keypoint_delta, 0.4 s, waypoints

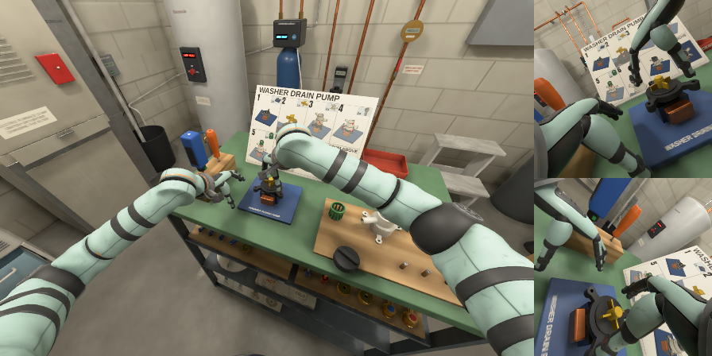R 2 386 411, 1 100 3, -40 -2 92, 81, tips 13 -9 104, 20 86 105, 5 86 105. L -107 423 395, 39 91 12, -21 22 -95, 81, tips 13 10 103, 18 -89 104, 3 -90 105. Base. Head 10 32. Camera 478, -2 68 73, 100 3 0

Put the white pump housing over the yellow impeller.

R502488499t500498499i500503499m501504500 L500500500t500500500 B500500500
